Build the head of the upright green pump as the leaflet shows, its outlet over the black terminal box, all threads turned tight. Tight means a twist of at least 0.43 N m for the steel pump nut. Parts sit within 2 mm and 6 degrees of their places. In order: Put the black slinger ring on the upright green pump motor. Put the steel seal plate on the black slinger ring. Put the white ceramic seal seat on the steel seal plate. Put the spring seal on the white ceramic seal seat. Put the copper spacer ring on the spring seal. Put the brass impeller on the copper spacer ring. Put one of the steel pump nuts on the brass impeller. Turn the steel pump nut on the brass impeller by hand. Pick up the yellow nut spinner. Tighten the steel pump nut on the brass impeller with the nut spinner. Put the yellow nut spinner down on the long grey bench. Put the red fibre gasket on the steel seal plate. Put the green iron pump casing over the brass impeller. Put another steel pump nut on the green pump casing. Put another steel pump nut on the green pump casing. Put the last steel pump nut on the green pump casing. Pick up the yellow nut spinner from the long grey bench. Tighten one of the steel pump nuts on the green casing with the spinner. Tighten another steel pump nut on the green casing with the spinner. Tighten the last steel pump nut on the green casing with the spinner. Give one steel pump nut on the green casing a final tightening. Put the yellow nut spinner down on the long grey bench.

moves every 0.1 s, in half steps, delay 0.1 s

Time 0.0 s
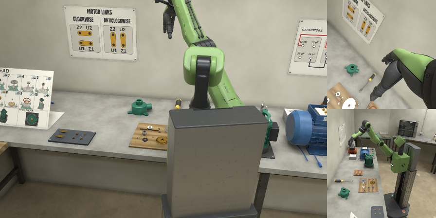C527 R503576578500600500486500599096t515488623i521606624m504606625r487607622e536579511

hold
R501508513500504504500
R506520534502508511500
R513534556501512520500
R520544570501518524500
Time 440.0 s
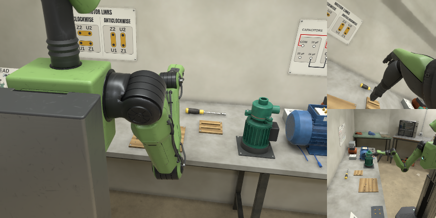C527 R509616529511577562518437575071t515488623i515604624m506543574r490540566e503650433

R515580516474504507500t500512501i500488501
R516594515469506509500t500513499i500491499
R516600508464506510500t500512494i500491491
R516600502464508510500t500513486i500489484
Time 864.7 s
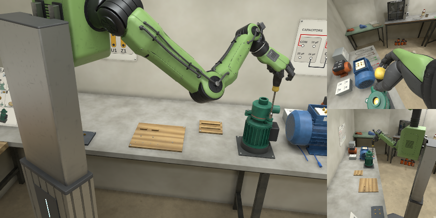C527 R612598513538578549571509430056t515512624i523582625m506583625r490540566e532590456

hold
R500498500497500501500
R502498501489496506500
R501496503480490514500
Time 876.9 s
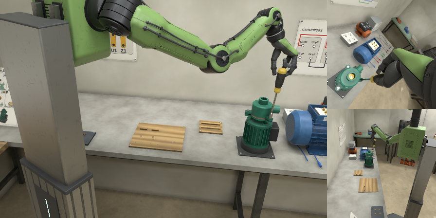C527 R613598514488599491599512499016t515528624i523551625m506566625r490540566e540574477

R495500492545588483500t499503501m500496501
R490502492550580470500t500504500m500501500
R489504489554568459500t500505500
R488508491551546457500t500506500
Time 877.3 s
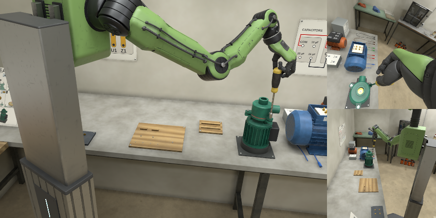C527 R613598514506596527583510444008t515533625i524551625m506562625r490540565e538580470

R491514495543524461500t500505500r500500503
R498514499525508475500t499505500
R499512502510502491500i500499500
Rt498511496i499495498m500496499r500500501
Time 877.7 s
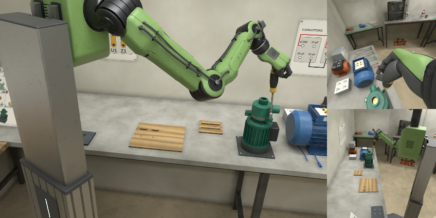C527 R612597513538579549571509430005t518538625i524551625m506565625r490540564e532590456

Rt499518493i498492497m500491498r500500497
R504502501500500500500t499522491i497490496m500490497
Ri497491496r500500497
R503502499r500500497
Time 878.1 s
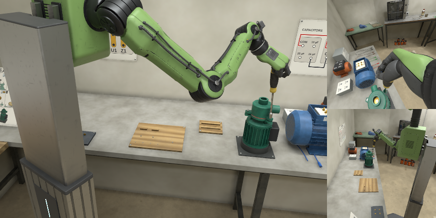C527 R612597513538578549571510430000t518542624i524551626m506557623r490541562e532590456

Rt500517493i497491496r500501497
Rt500516492
Rr500501497
Ri498491496
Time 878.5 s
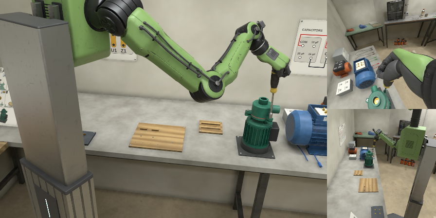C527 R612597513539578549571510430000t517544623i524551626m506556623r490543559e532590456

R500500500t500514493r500501498
R500500500r500500498
Ri497492497
Rt500512494
Ri498492497
Rt499509495i499495498m499500500
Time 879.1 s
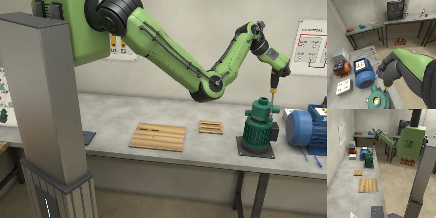C527 R612597513538578549571510430000t516546622i525551626m506555623r490544557e532590456

Rt498492500i501508501m500510502r500500502
Rt497471503i502525503m500522503r500498504
Rt497464502i502532501m501524502r500497508
Rt499467501m500517501r500499506
Rt500482499i498511498r500499505
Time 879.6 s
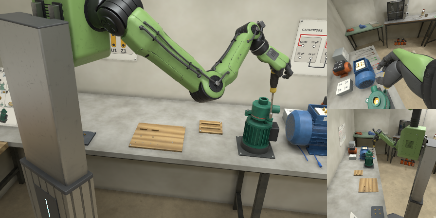C527 R612597513538578549571510430036t514522624i527573628m506575625r490542561e532590456

Rt501496500i497503499
Rt501503500
Rt501504501
Ri499499500
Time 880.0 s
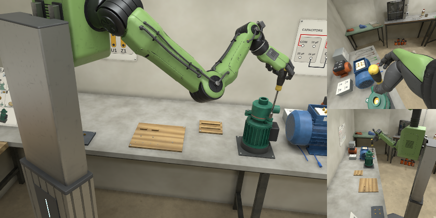C527 R612597513538578549571510430060t514508624i525584626m506582626r490541566e532590456

hold
Rt500501500
Rt500501500i500499499
Rt500501500
hold
R504502501497498503500
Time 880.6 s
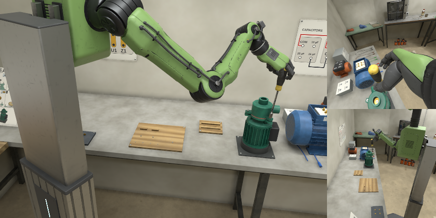C527 R612597513538578549571510430057t515511624i524582625m506582626r490541566e532590456

R510506506486492510500
R515508510477484515500
R515504510475480516500
R512502507475478516500
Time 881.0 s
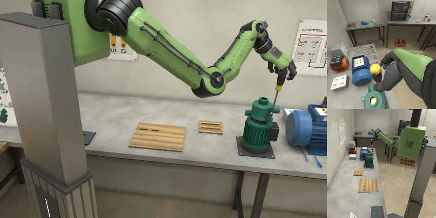C527 R614598514529586543575507435057t515511624i524582625m506582626r490541566e533588460

R509498505476476512500
R507498503477474510500
R507500503477472509500
R509500505478470507500
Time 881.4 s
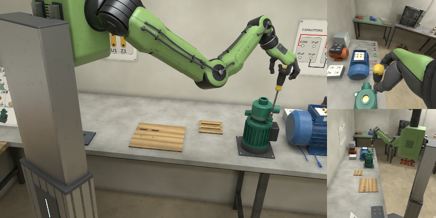C527 R615599515514594531585504448057t515511624i524582625m506582626r490541566e536584467

R510500508480470503500
R510500508484474502500
R507500505491486501500
hold
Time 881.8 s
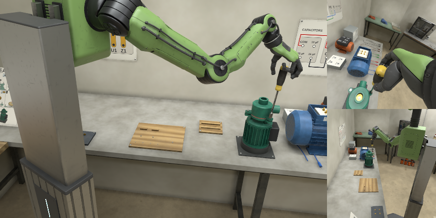C527 R617599516507598520594501465057t515511624i524582625m506582626r490541566e537581470

R500500500500500500500
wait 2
Rt500505500i500495500m500495500
hold
Rt500505500i500495500m500495500
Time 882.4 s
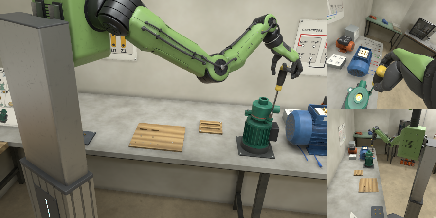C527 R617599516506598519594501466055t515512624i524581625m506581626r490541566e538580470

Rt500504500i500495500m500494500
Rt500504500i500495500m500494500
Rt500504500i500495500m500494500
Rt500504500i500495500m500494500
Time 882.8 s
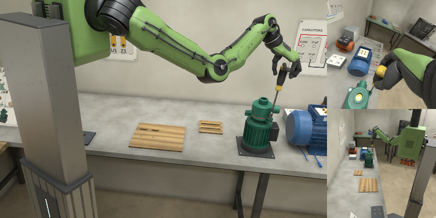C527 R617599516506598519594501466041t515518624i524574625m506574626r490541566e538580470

Rt500504500i500496500m500494500
Rt500504500i500496500m500494500
Rt500504500i500496500m500494500
Rt500505500i500496500m500494500
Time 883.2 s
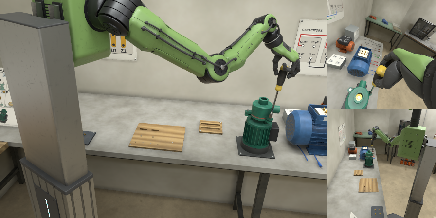C527 R617599516506598519594501466030t515522624i524568625m506566626r490541566e538580470

Rt500502500i500496500m500497499
Rt499500500i500495500m500500499
Rt500507498i499498499m500496498
Rt501514497i499497499m500493498r500500497
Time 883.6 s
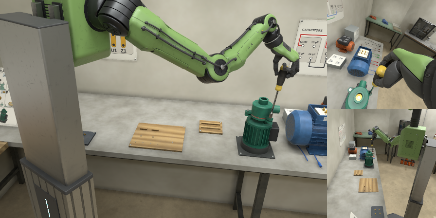C527 R617599516506598519594501466026t515523625i524565626m506563626r490541566e538580470

Rt502521495i499494498m500490497
Rt502519496i499493498r500500497
Ri499492498m499490496r500500497
hold
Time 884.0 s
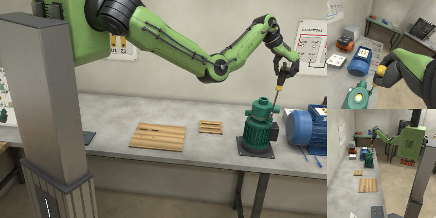C527 R617599516506598519594501466024t515525624i524565625m507563626r490541563e538580470

Rr500500497
hold
R497500501t501518495m500490496r500501497
R494498500
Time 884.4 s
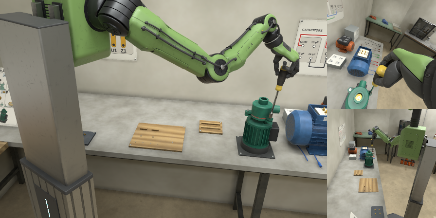C527 R617599516506598519594501466024t515525625i524565625m506562626r490541559e538580470

R489498496500502500500
R485496494500504500500r500501498
R481496493500504500500
R483496494500504500500
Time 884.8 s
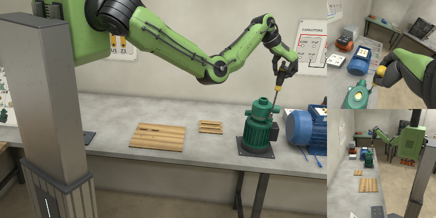C527 R616599515507598519593500464023t515525625i524565625m506563626r490542557e537581469

R485496494
hold
hold
hold
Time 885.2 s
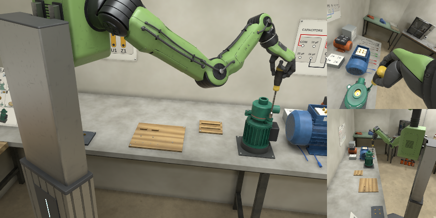C527 R613598514508598519593500463023t515525625i524564625m506563626r490543556e536583467

hold
hold
R497498503
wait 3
R499498502499498502500t501509498i499496499m500495498
R499498504494494504500t501500500i500499500m500499500
R500498504488484508500t500499500i500502500m500502500
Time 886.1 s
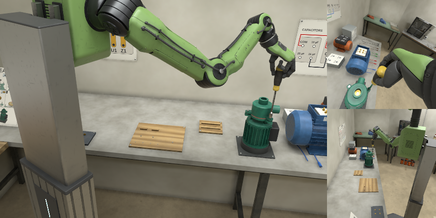C527 R613598514507598519593500463024t515525625i524564625m506563626r490543556e536583468

R502498507479472509500t500498500i500503500m500503500
R503498508470454512500t500497500i500504500m500504500
R503500510461438513500t500496500i500505500m500507500r500499502
R501500509457430507500t500499500r500499505
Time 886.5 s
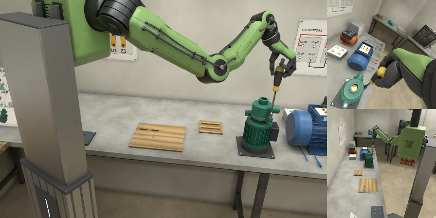C527 R613598514499600505598502482030t515522625i524567625m506566626r490543556e538580472

R499502508459428501500t500501499r500498506
R495502507459428495500r500498506
R493502508459428491500t500502500r500499505
R491502507459430484500m500500499
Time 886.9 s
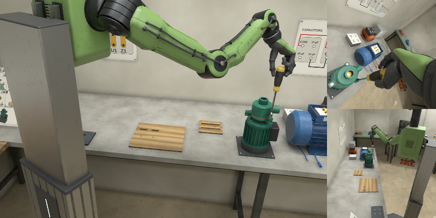C527 R613598515502596474595506531035t515521624i524571625m506571626r490540562e538578475

R492504505460434481500
R490504503466442478500r500500501
R490504503473452477500
R495502502484472485500
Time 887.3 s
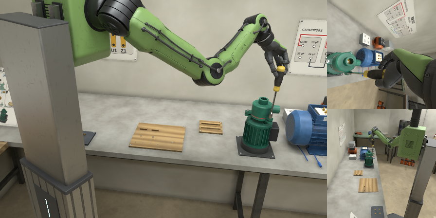C527 R612599515532584456571509569034t515522625i524571625m506571625r490540565e534585472

R497502501493490495500
R500500500
hold
hold
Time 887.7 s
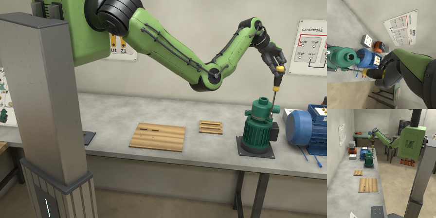C527 R612599515543578455563510577034t515522625i524571625m506571625r490540566e533587469

hold
hold
R501500498
hold
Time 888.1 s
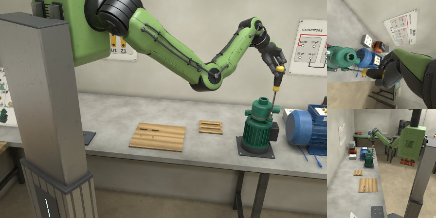C527 R612599515543578455563510577034t515522625i524571625m506571625r490540566e533587469

hold
hold
R500500500502502501500t500506500i500495500m500496500
R500500500502504501500
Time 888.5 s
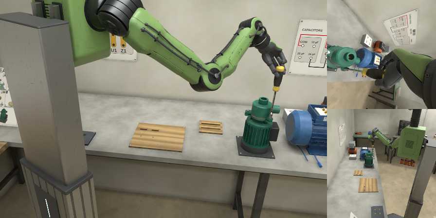C527 R612599515543578455563510577034t515522625i524571625m506571625r490540566e533587469

R502498501504508506500t500506500i500495500m500496500
R504498501507514509500t500500499i500500499m500496500
R506498502513526516500t500503499i500498499m501500500
R507498498522542521500t501511497i499494499m500498499r500500499
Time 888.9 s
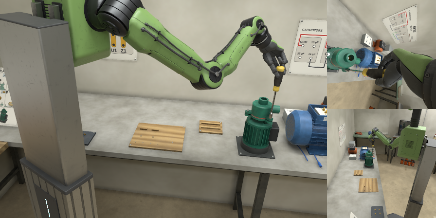C527 R612599515537581455567510573029t515524625i524569626m506567625r490540566e534586471

R508496497533560526500t501519496i499491499m500495498r500500497
R508496495539576526500t502517496
R510496491543586521500t502515496i499491498r500500497
R506498490544590515500t502515496i498490497m499493498r500500497
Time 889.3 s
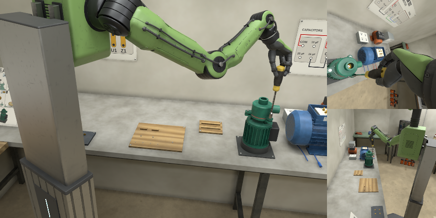C527 R613599515505594466589511543026t515527624i524569626m507567625r490540563e538578476

R504498489543590506500m499494498
R500498489544592497500r500501497
R497498490545590489500t502515496i499491498m500495499r500501497
R494500493546588481500
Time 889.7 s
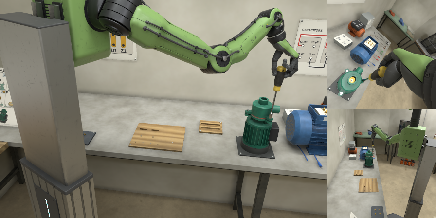C527 R613599514488599500598512484026t515527624i523568626m506566624r490540560e540574476

R491502495550580470500r500501498
R488504491554568461500
R488504493551546457500t502517495i499490497m500494498r500501498
R491506496543524461500t502519495i499489497m500493498r500501499
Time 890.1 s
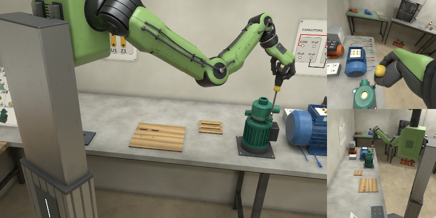C527 R613599513517592535576510436025t515527624i524568626m506567624r490542557e536584466

R496504500526510476500t503521494i498488497m500492498r500501499
Rt503517495i498490497m500493498
R502500505503500499500t503514497i498491498m501495499
Rt503514496
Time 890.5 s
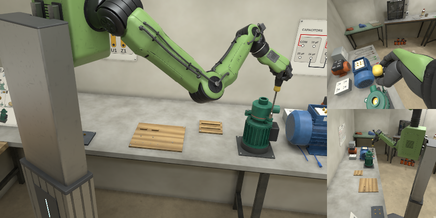C527 R612599512538579549571510430025t514527624i524568626m505567624r490543556e532590456

Rt503515496i498491497m501494499
R498500499500500500500t502509498i499495498m500497499
R500498500497500503500t500501500i500499500m500499500
R501498503492498510500t500499500i500501500m499501500
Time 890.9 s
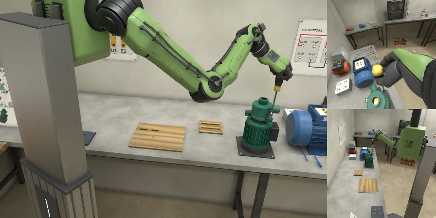C527 R612599513538579549571510430026t514527624i524568626m506567625r490543556e532590456

R504498506485494518500t500498500i500502500m500503500
R505496508473486526500t500497500i500503500m500504500
R510494508460470536500t500497500i500503500
R510494508453448540500t500497500m500501500r500499502
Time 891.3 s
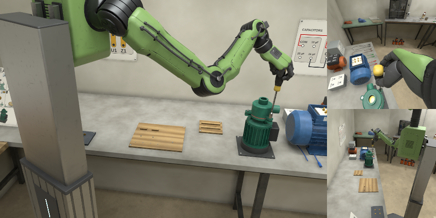C527 R613599514522590538574510434032t514524625i524571626m506571624r490543556e536584467

R510496508448426536500t501498500r500498504
R505498508448408525500t501499500i499499500r500498506
R503498510449400515500t501500500m500500501r500499506
R498500510451398505500r500499505
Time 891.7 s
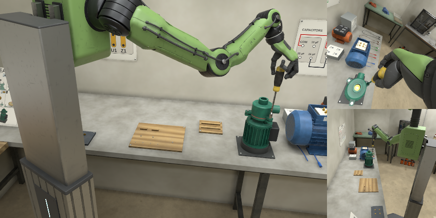C527 R613599514490599509595512470035t515522625i524573626m506571625r490541560e539575475

R494500510453398495500r500500504
R491502512450400485500
R488504508450402474500
R487504506454412469500
